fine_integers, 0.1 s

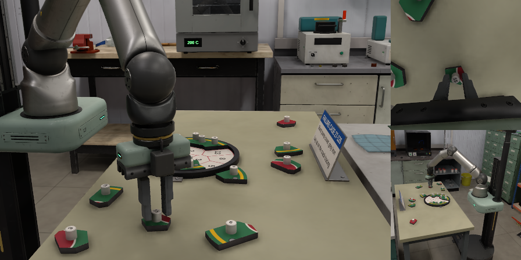R 442 -452 31, 0 0 -100, 82 58 0, 25. Base. Camera 599 -1070 354, -14 95 -28, 99 14 -2
44181,-45224,3077,-14439,-27889,-2,2486,0,0,0

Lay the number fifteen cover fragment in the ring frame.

44194,-45284,2639,-14447,-27892,4,2334,1,-10,0
